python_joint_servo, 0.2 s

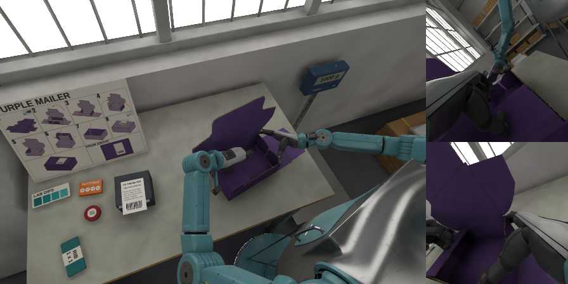R joints 15 43 -45 97 104 -12 17, 437 -99 65, 2 95 -30, 99 -7 -16, 96, tips 17 -37 106, 21 130 107, 4 131 108. L joints 37 22 -39 88 85 -70 -63, 434 28 95, -2 -34 -94, 5 94 -34, 29, tips 15 -16 107, 16 -77 108, 6 -43 74. Torso joints 349. Base. Camera 194 362 881, 40 -34 -85, -58 -81 5
right.servo_j([0.261, 0.752, -0.786, 1.701, 1.818, -0.203, 0.297])
right.gripper.move(0.096)
right.move_thumb(0.017, -0.037, 0.106)
right.move_index(0.021, 0.130, 0.107)
right.move_middle(0.004, 0.131, 0.108)
left.servo_j([0.646, 0.388, -0.681, 1.532, 1.490, -1.223, -1.091])
left.gripper.move(0.029)
left.move_thumb(0.015, -0.016, 0.107)
left.move_index(0.016, -0.077, 0.108)
left.move_middle(0.006, -0.043, 0.074)
torso.move(0.349)
base.move(0.000, 0.000, 0.000)

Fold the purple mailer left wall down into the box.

right.servo_j([0.217, 0.700, -0.728, 1.680, 1.846, -0.235, 0.181])
right.move_thumb(-0.001, -0.032, 0.108)
right.move_index(0.021, 0.127, 0.109)
right.move_middle(0.004, 0.131, 0.109)
left.servo_j([0.634, 0.387, -0.679, 1.513, 1.492, -1.214, -1.120])
left.move_thumb(0.015, -0.017, 0.107)
left.move_index(0.016, -0.077, 0.107)
